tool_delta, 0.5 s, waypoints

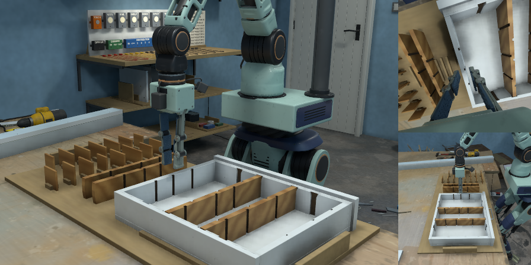R -62 364 1097, 0 100 -1, 71 -1 -71, 30. Base. Camera 1268, 0 26 96, 100 -1 0

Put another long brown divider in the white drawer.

R500385519501500500500 B500500500
